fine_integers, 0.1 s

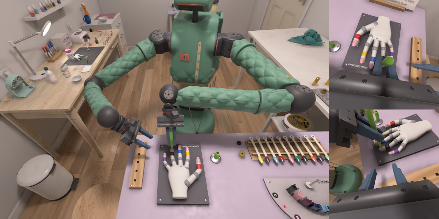R 799 -88 72, -7 70 -71, 99 11 0, 45. L 791 18 90, 61 16 -78, 25 -97 0, 12. Base. Camera 1156 131 675, -67 -24 -71, -27 96 -7
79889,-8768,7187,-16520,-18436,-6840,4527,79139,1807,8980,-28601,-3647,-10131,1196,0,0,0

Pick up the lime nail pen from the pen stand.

79892,-8760,7186,-16521,-18438,-6840,4527,79071,1895,9172,-28596,-3649,-10103,0,2,-3,1
